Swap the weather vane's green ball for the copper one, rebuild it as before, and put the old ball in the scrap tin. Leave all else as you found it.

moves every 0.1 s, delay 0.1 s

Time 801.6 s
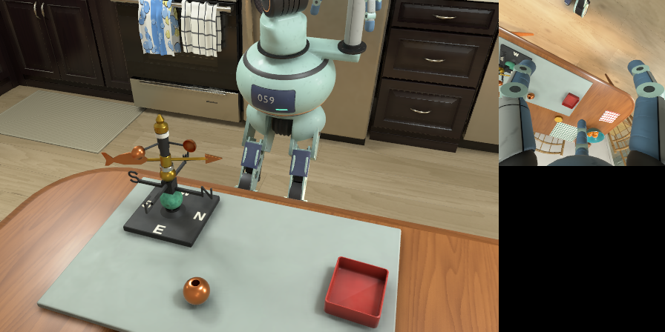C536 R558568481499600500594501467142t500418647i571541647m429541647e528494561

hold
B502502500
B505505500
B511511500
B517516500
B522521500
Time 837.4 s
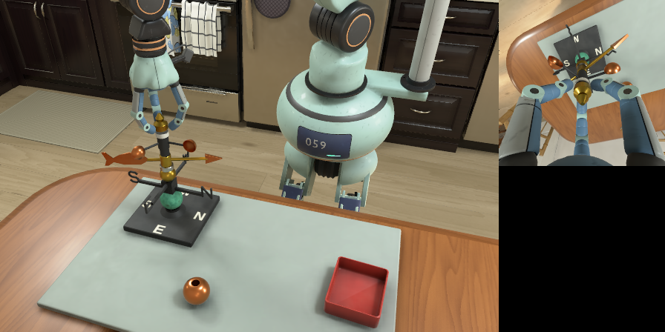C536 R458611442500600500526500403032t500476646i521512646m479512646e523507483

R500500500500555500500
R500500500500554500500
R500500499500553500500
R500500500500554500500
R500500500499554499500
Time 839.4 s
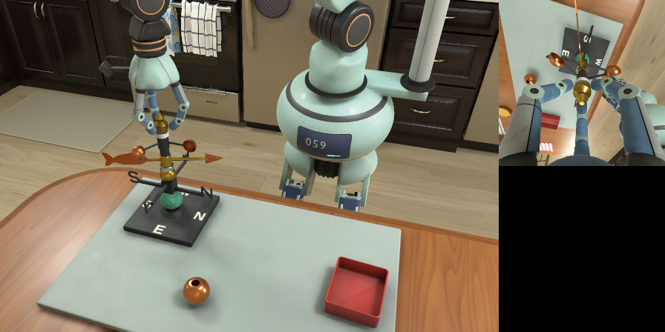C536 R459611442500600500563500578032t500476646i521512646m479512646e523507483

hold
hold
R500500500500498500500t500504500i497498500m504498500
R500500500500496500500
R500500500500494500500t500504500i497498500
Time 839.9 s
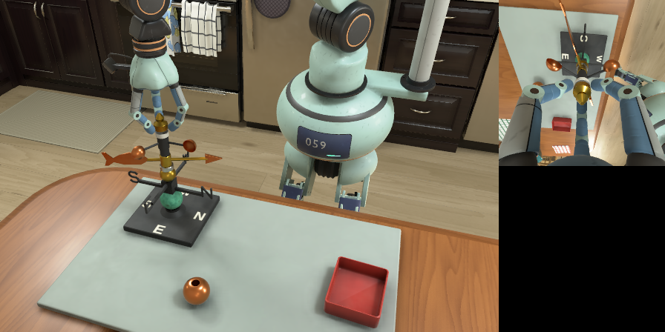C536 R459611442500600500570500572031t500477646i520512646m480512646e523507483

R500500500500491500500t500504500i497498500m504498500
R500500500500474500500t500500501i497498500m499500500
R500500500500456500500t500501500i499499500m501499500
R500500500500448500500t500506497i493495496m509496496
R500500500500446500500t500513494i486490492m516492492
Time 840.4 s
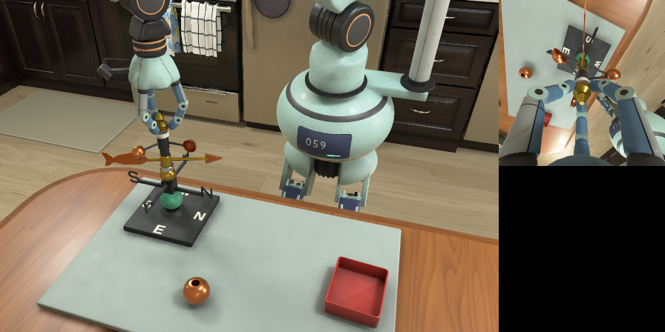C536 R459611442500600500536500593025t500480647i517512647m482510647e522507483

R500500500500446501500t500516492i482488489m519490489
R500499500500445501500i483489490
R501499500500446500500
R500499500500447500500
R500499501500446500500t500514493
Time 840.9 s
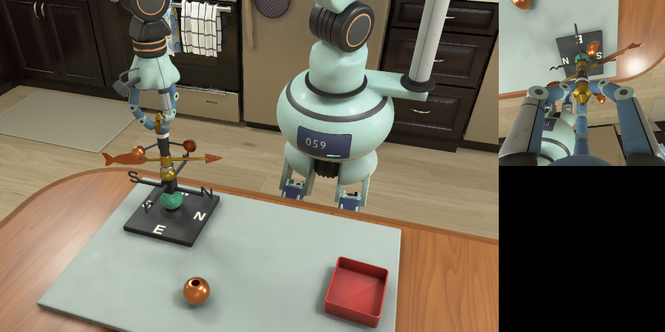C536 R459611442500600500438500579021t500482646i516510646m484509646e522507483

R500499501500445501500
R500499500500446501500
R500499500500446500500
R500499500500446500500
R500499500500446500500
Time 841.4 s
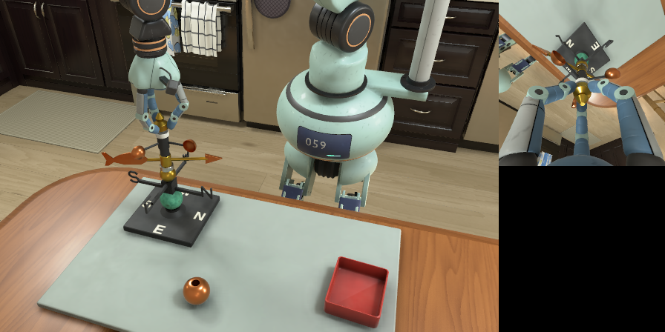C536 R459611442500600500401500488021t500482646i516510646m484509646e523507483

R500499500500446501500
R500499500500446501500
R500499500500446500500
R500499500501446500500
R500499500500445501500
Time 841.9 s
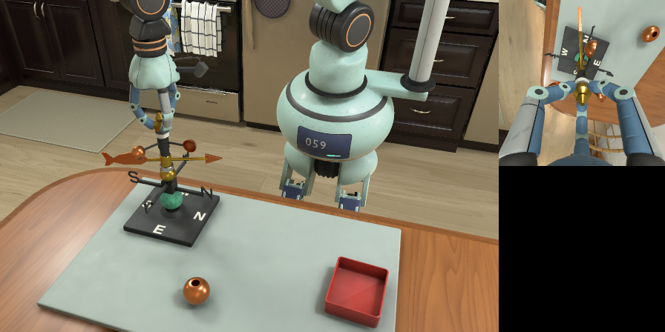C536 R459611442500600500458500409021t500482646i516510646m484509646e522507483

R500499500500445501500
R500499500500446500500
R500499500500446500500m517489490
R500499500500446501500
R500499500500446501500
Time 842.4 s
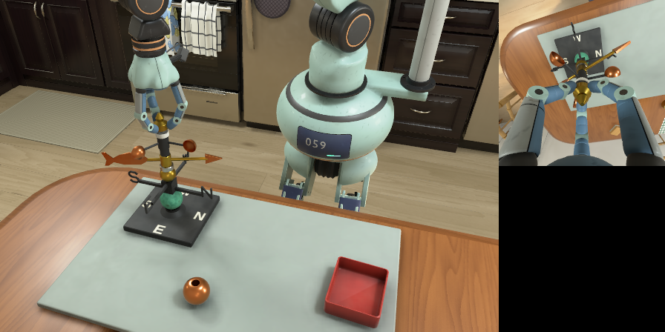C536 R458611442500600500556500417021t500482646i516510646m484509646e522507483

R500499500500446500500
R500499500500446500500
R500499500500445501500
R501499500500450501500
R501499500500469500500
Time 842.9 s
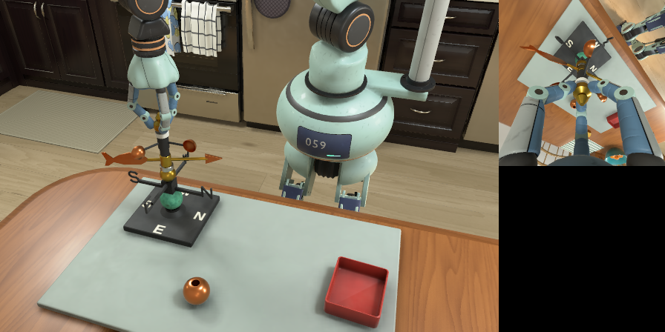C536 R458611442500600500600500506021t500482646i516510646m483508646e522507483

hold
R500499500
Rt500510495i490493494m512494494
Rt500508497i492495496m509495496
R500499500500502500500t500503499i497498499m503498499
R500499499500504500500t500499500i501500500m499500500
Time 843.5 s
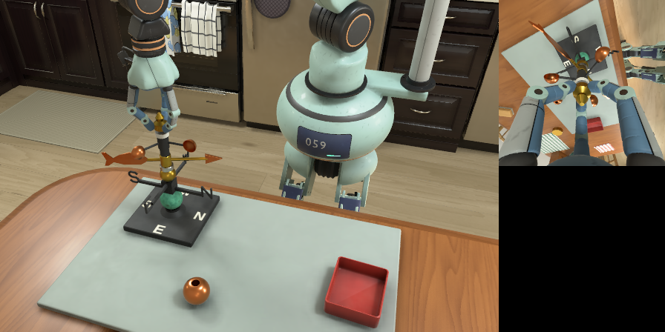C536 R458611442500600500595500532022t500481646i516510646m483509646e522507483

R500500499500505500500t500497500i502501500m497501500
R500500500500508500500i502501499
R500500500500523500500
R500500500500539500500
R500500500500546500500
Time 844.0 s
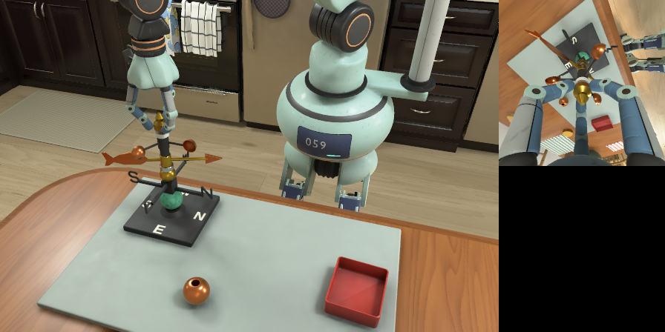C536 R458611442500600500599500513028t500478647i519511646m480510646e522507483

R500500500500547500500t500499500m500501500
R500500500500546499500i500501501m499501500
R500500500500547499500t500499500i501501501m499502500
R500500501500547500500t500499500
R501500501500547500500
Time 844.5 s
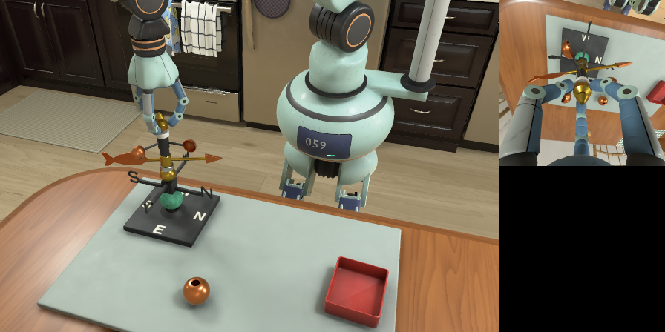C536 R458611442500600500573500432030t500477647i520512646m480511646e522507483

R501499500500547499500
R500499499500546499500
R499500500500546500500
R500500500500544500500
R501500500500527500500
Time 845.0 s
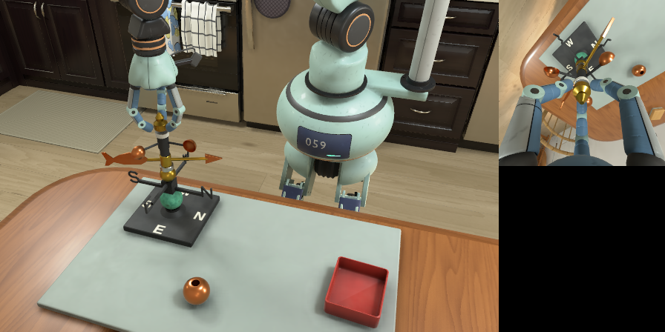C536 R458611442500600500493500400031t500476647i520512646m479512646e523507483

R500500500500510500500
hold
hold
R500500500500497500500t500505500i497498500m504498500
R500500500500495500500
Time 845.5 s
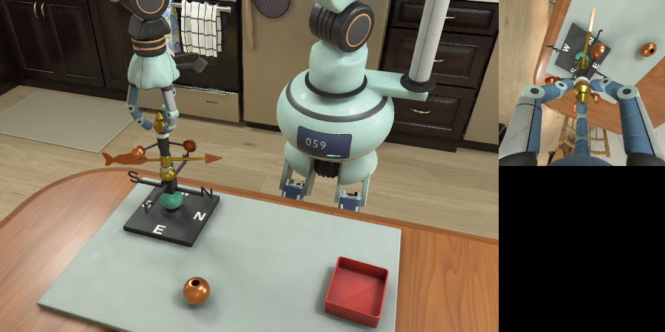C536 R458611442500600500468500405031t500476647i520512646m479512646e523507483

R500500500500495500500t500505500i496498500m504498500
R500499500500493500500t500500499i496498500m504498500
R500499500500485500500t500503499i498498499m503498499
R500499500500477500500t500509496i491494495m510494495
R500499500500473500500t500514494i484490490m517492490
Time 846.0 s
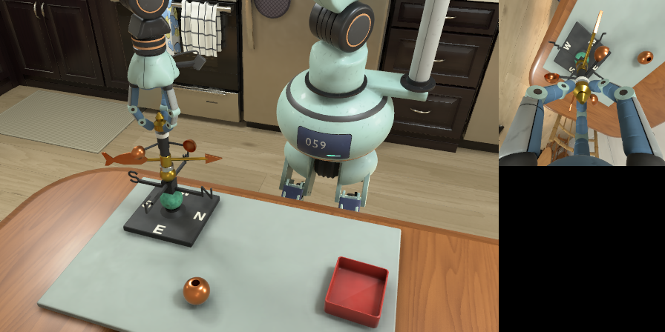C536 R458610442500600500484500401024t500480646i517511647m482509647e523507483

R500499500500474500500t500515493i482488489m519491489
R500499500500484500500
hold
Rt500509496i488492493m512495494
hold
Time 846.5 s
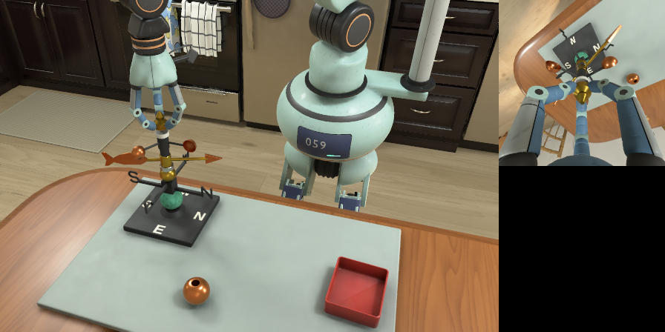C536 R458610442500600500518500402021t500482646i516510646m484509646e523507483

Ri489493494m511495495
R500495500t500508496m510495495
R501489499t500508497i489493495m510496496
R503484497t500507497i490493495m509496496
R507482494500499500500i489493495m510496496
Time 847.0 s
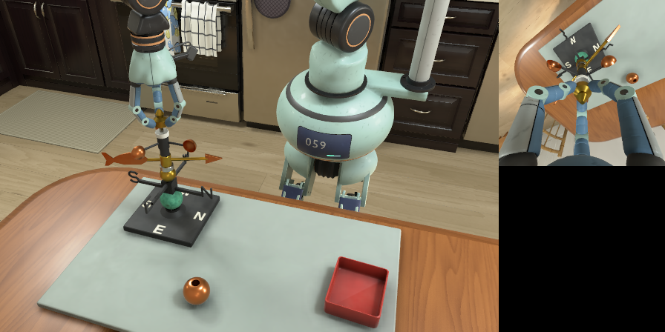C536 R459608442500600500518500402021t500482646i517510646m484509646e523506484

R515489486t500509497i488492494m511495495
R523500477500498500500t500510496i487492493m512494494
R528514472500497500500i486491493
R530524471500497500500
R530529471500497499500
